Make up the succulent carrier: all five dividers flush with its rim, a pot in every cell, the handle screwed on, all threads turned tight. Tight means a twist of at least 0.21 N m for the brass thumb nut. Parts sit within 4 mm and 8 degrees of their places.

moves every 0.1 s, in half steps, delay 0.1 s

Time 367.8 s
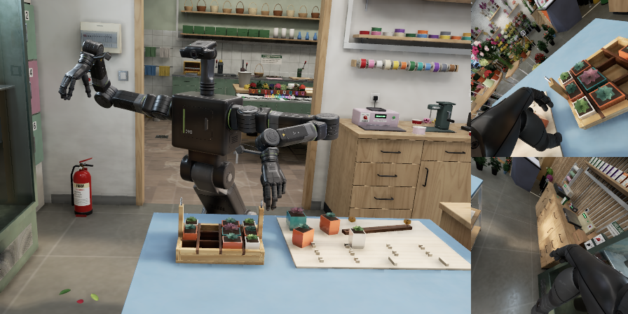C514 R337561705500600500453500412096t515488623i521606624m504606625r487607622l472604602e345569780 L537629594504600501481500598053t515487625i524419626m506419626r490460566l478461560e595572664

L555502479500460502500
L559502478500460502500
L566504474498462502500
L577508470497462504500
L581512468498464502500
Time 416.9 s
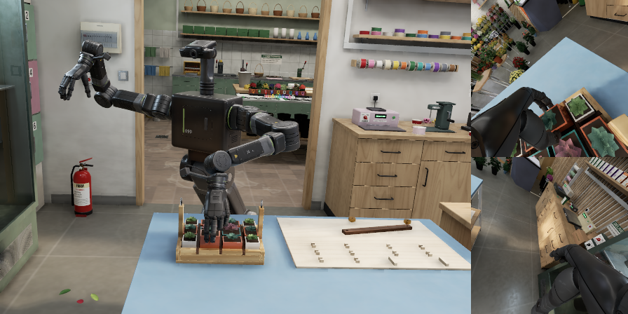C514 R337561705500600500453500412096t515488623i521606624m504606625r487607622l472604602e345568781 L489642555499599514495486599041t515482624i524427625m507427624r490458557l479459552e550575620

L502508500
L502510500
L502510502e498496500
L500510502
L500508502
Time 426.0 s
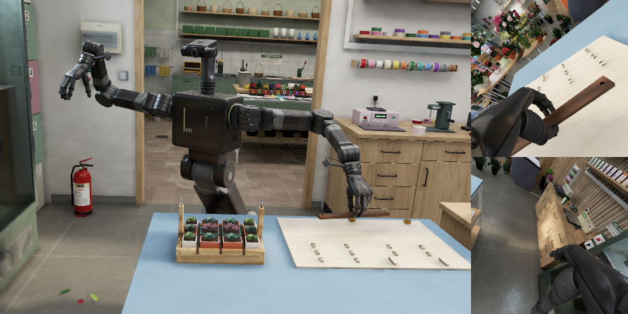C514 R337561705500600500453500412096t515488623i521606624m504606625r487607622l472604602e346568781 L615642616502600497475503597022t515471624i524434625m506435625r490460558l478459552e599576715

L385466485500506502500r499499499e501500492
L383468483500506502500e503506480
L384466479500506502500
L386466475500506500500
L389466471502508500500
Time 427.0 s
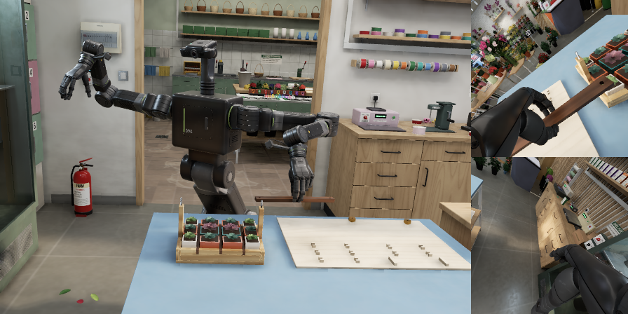C514 R337561705500600500453500412096t515488623i521606624m504606625r487607622l472604602e346568781 L558625603500600497486503599022t515471624i524434625m506435625r490458557l478458551e601575692

L393466454500506500500
L396466450500506500500
L396466448500506502500
L398468446t499492498r500499500
L398466446500504500500
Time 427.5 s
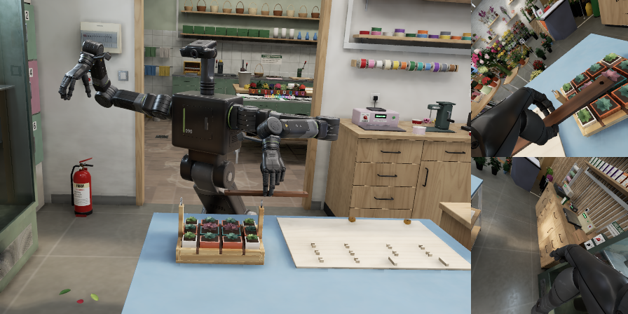C514 R337561705500600500453500412096t515488623i521606624m504606625r487607622l472604602e346568781 L531617591500600497492503600022t515471624i524434625m506435625r490458557l478458551e594574662

L398466444
L398470444500504500500e421486407
L398474446e418480417
L413486454
L436508467498502500500
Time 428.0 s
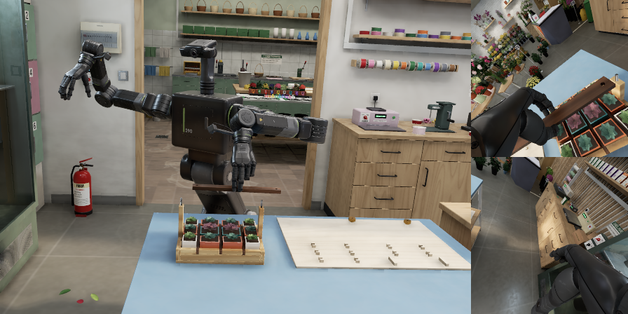C514 R337561705500600500453500412096t515488623i521606624m504606625r487607622l472604602e346568781 L505609576500600498494502600022t515471624i524434625m506435625r490458557l478458551e575571636

L464522481
L487524492
L500516498
L502506500
hold
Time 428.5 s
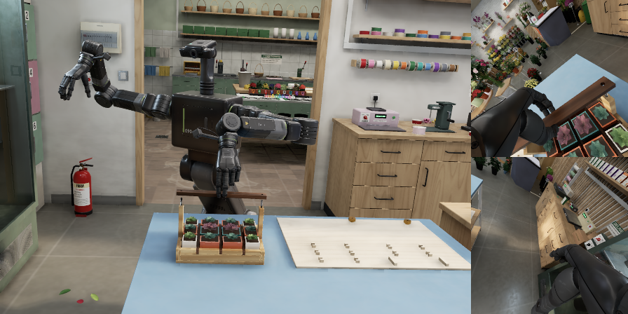C514 R337561705500600500453500412096t515488623i521606624m504606625r487607622l472604602e346568781 L496613571500600497495503600022t515471624i524434625m506435625r490458557l478458551e567572630

hold
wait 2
L502500500
L504500501
hold
hold
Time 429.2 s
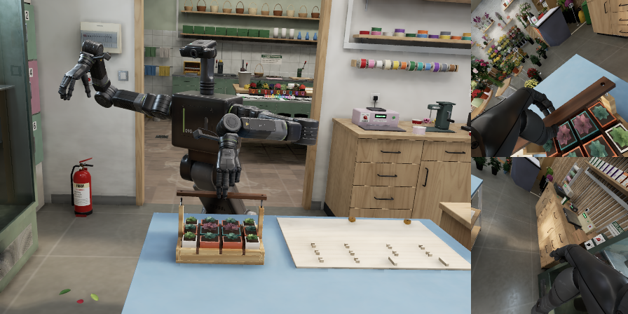C514 R337561705500600500453500412096t515488623i521606624m504606625r487607622l472604602e346568781 L496613572500600497495503600022t515471624i524434625m506435625r490458557l478458551e568572630

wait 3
Lt501492498m500505498
hold
hold
L500500500
L500502500502500498500
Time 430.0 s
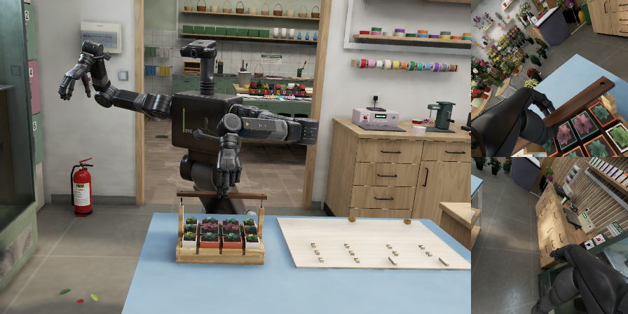C514 R337561705500600500453500412096t515488623i521606624m504606625r487607622l472604602e346568781 L496613572500600497495503600022t515472624i524434625m506435625r490458557l478458551e568572630

L500504502
L500506502502500498500
L498506502500500498500
L500508500500500498500
L500508500
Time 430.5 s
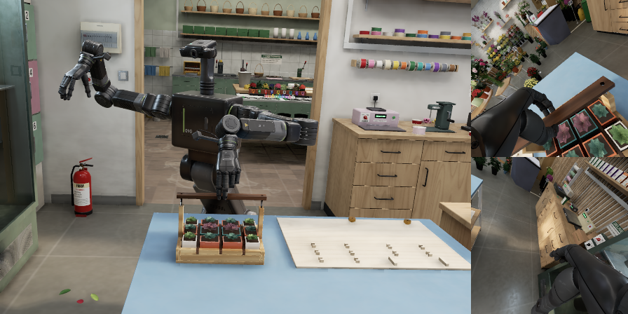C514 R337561705500600500453500412096t515488623i521606624m504606625r487607622l472604602e346568781 L496615572501600498495502600022t515472624i524434625m506435625r490458557l478458551e567572630

L500508500
L500506500
hold
hold
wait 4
L502494498500502502500
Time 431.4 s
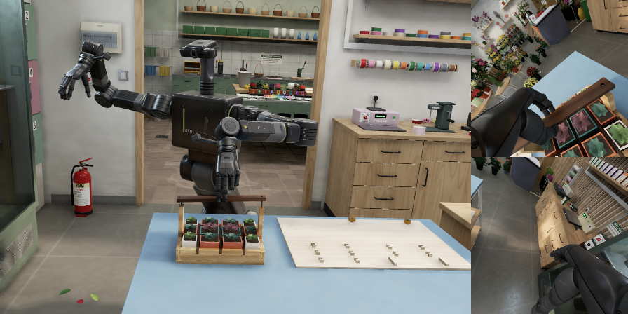C514 R337561705500600500453500412096t515488623i521606624m504606625r487607622l472604602e346568781 L496617572502600498495502600022t515472624i524434625m506435625r490458557l478458551e567573630

L502490498501502504500
L504488499501502506500
L504490499501502506500
hold
L500496498500500502500
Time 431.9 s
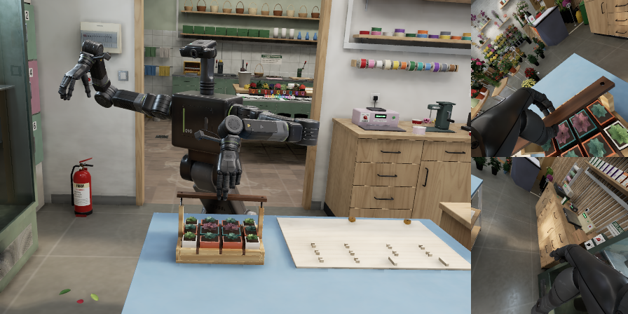C514 R337561705500600500453500412096t515488623i521606624m504606625r487607622l472604602e346568781 L496615572498600499497501600022t515472624i524434625m506435625r490458557l478458551e568573631

hold
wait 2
L500502500
L500506502
L500508502
L500508502
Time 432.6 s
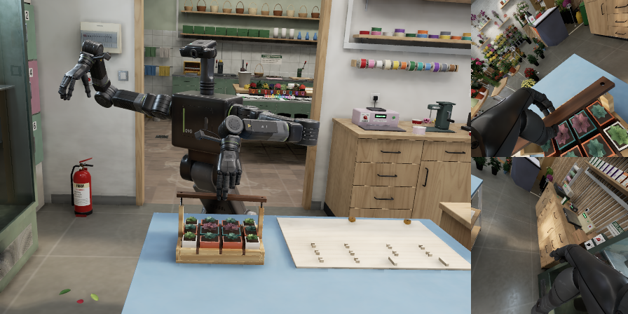C514 R337561705500600500453500412096t515488623i521606624m504606625r487607622l472604602e346568781 L496615572497600499497501600022t515472624i524434625m506435625r490458557l478458551e569573631

L502508500
hold
hold
L500498500
hold
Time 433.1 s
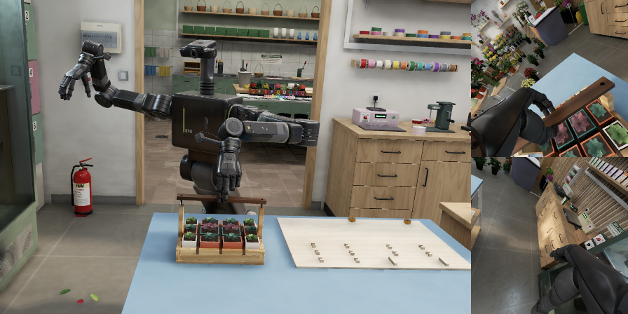C514 R337561705500600500453500412096t515488623i521606624m504606625r487607622l472604602e346568781 L496617572497600499497501600022t515472624i524434625m506435625r490458557l478458551e569573631

hold
hold
hold
hold
L500494500500500498500
L500490500501500496500
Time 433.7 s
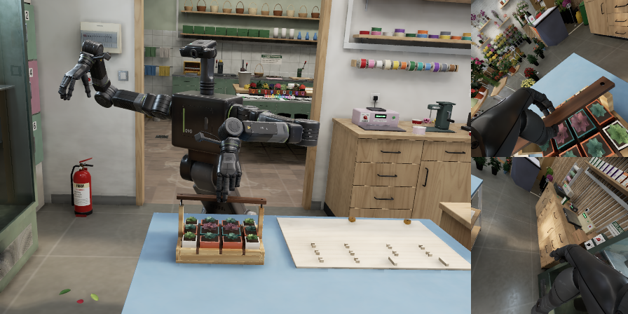C514 R337561705500600500453500412096t515488623i521606624m504606625r487607622l472604602e346568781 L496617572498600499497501600022t515472624i524434625m506435625r490458557l478458551e569573631

L498488498499500496500
L498488498499500496500
hold
hold
hold
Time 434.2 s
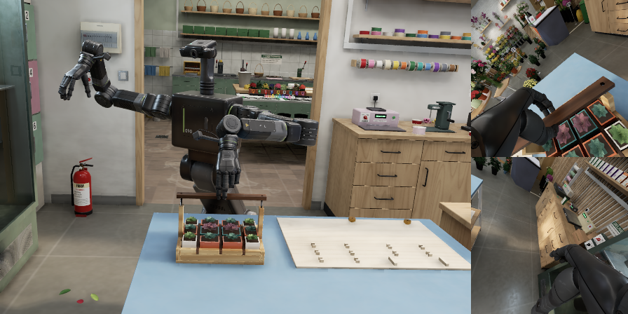C514 R337561705500600500453500412096t515488623i521606624m504606625r487607622l472604602e346568781 L496614572501600499497502600022t515472624i524434625m506435625r490458557l478458551e567572630

hold
L502502500
L502506500
L502510500
L500510500502500500500
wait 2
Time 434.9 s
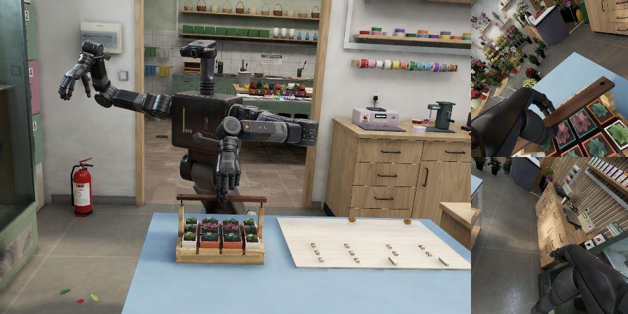C514 R337561705500600500453500412096t515488623i521606624m504606625r487607622l472604602e346568781 L496616572501600499497501600022t515472624i524434625m506435625r490458557l478458551e568573630

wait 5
L502500500
L502502500
L502506500
L502508500
L500510500
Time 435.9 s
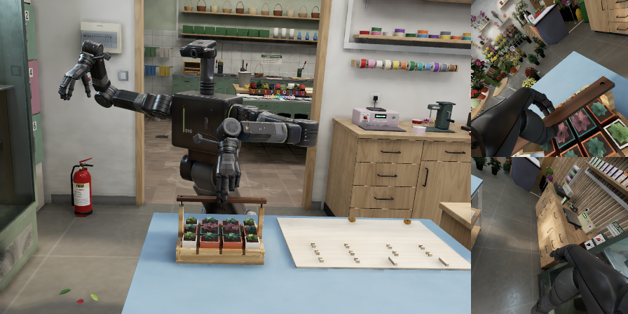C514 R337561705500600500453500412096t515488623i521606624m504606625r487607622l472604602e346568781 L496618572501600499497501600022t515472624i524434625m506435625r490458557l478458551e568573630

L500510500
L500508500
L500506500
L500508500
L500510500
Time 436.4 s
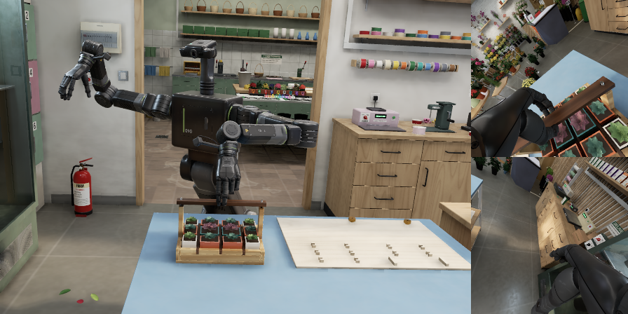C514 R337561705500600500453500412096t515488623i521606624m504606625r487607622l472604602e346568781 L496620572501600499497501600022t515472624i524434625m506435625r490458557l478458551e568574630

L502510500
L502506500
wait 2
L500502498t500496499i499502499m500502499
Lt500501500i500501500m500501500
L500502500i500499500m500499500
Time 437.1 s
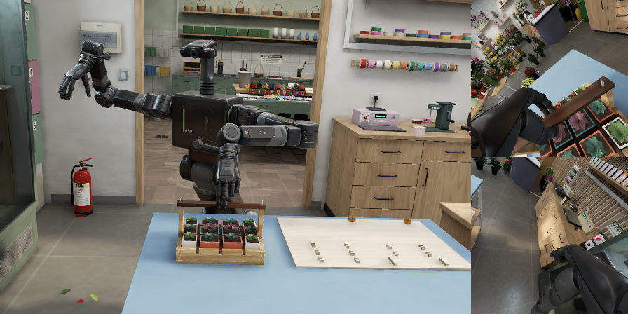C514 R337561705500600500453500412096t515488623i521606624m504606625r487607622l472604602e346568781 L496622572501600499497501600023t515472624i523435625m506435625r490458557l478458551e568575630

L500500500t500501500i500498500m500498500
L500488500t500502500i500497500m500497500
L500474500t500503500i500497500m500497500
L502462500t500504500i500497500m500496500
L502462500r500501502l500501502e500484500
L500474500r500503504l500501503
